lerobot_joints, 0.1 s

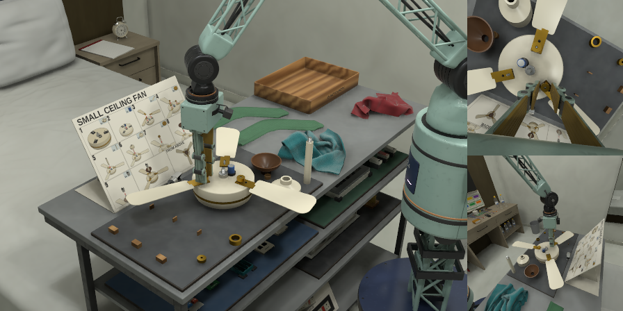R joints -14 43 102 0 34 -147, 789 187 916, 0 0 -100, 33 95 0, 33. Torso joints 148. Base. Camera 627 1719 1885, 4 -86 -51, -100 -5 0
{"j1.pos": -13.9, "j2.pos": 43.4, "j3.pos": 102.3, "j4.pos": -0.2, "j5.pos": 34.2, "j6.pos": -146.9, "grip.pos": 19, "t1.pos": 148.4, "forward.pos": 0.0, "left.pos": 0.0, "turn_left.pos": 0.0}

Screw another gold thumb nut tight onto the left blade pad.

{"j1.pos": -13.9, "j2.pos": 43.4, "j3.pos": 102.3, "j4.pos": -0.2, "j5.pos": 34.2, "j6.pos": -146.9, "grip.pos": 10, "t1.pos": 148.4, "forward.pos": 0.0, "left.pos": 0.1, "turn_left.pos": 0.0}
